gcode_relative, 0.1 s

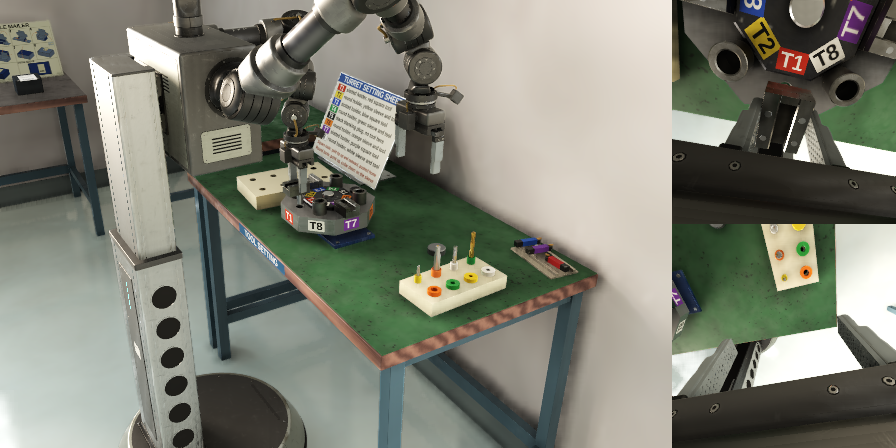R 384 -424 352, 0 0 -100, 0 -100 0, 110. L 331 21 143, 0 0 -100, -3 -100 0, 45. Base. Camera -513 -1501 889, 48 75 -45, 84 -54 0

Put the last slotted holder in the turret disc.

T2 G91 G1 X-0.4 Y0.1 Z-4.8 A0.0 B0.0 C0.0 S35.0
